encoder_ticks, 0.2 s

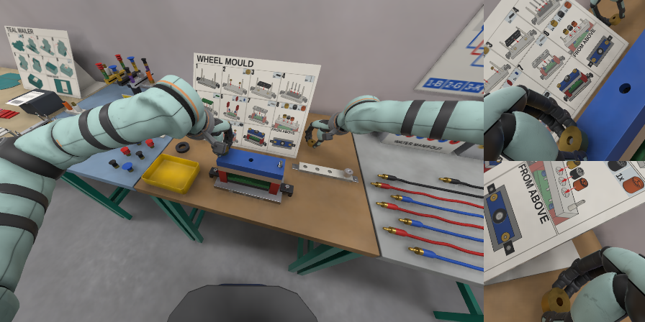R joints 102 72 -102 97 87 -40 51, 613 -250 895, 0 1 -100, 96 29 1, 22, tips 13 22 104, 20 56 105, 5 57 105. L joints 82 50 -50 122 93 -106 92, 483 55 991, 1 0 -100, -90 43 -1, 22, tips 13 -22 104, 20 -56 105, 6 -56 105. Torso joints 188. Base. Head 1 39. Camera 181 0 1302, 64 1 -77, 1 -100 0
3208,2873,885,3149,3043,1588,2633,22,13,22,104,20,56,105,5,57,105,2984,2621,1483,3441,3112,839,3095,22,13,-22,104,20,-56,105,6,-56,105,188,0,0,2048,2055,2489

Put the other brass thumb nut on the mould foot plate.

3257,2903,916,3142,3189,1528,2509,7,13,35,100,19,50,103,5,49,102,2983,2620,1482,3441,3111,839,3096,7,14,-34,101,19,-49,103,6,-50,103,188,0,0,2048,2056,2489
